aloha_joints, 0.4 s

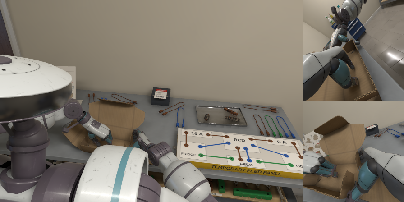R joints 38 44 -35 117 41 -38 71, 649 -68 881, 9 80 -60, 99 -11 0, 119, tips 20 -34 139, 30 157 133, 6 154 137. L joints 82 46 -74 107 84 -53 -46, 650 51 884, 22 -3 -97, 8 100 -1, 17, tips 20 -31 153, 23 -85 154, 9 -54 91. Torso joints 481. Base. Camera -223 -279 1711, 85 9 -53, 12 -99 3
[1.438, 0.798, -1.289, 1.871, 1.470, -0.931, -0.795, 0.15, 0.020, -0.031, 0.153, 0.023, -0.085, 0.154, 0.009, -0.054, 0.091, 0.659, 0.769, -0.608, 2.044, 0.708, -0.665, 1.237, 1.00, 0.020, -0.034, 0.139, 0.030, 0.157, 0.133, 0.006, 0.154, 0.137, 0.481, 0.000, 0.000, 0.000]

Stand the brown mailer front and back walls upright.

[1.425, 0.792, -1.297, 1.849, 1.474, -0.925, -0.818, 0.17, 0.022, -0.030, 0.153, 0.023, -0.087, 0.155, 0.009, -0.054, 0.091, 0.662, 0.769, -0.605, 2.047, 0.708, -0.673, 1.241, 1.00, 0.022, -0.033, 0.140, 0.030, 0.156, 0.133, 0.005, 0.153, 0.137, 0.480, 0.000, 0.000, 0.000]
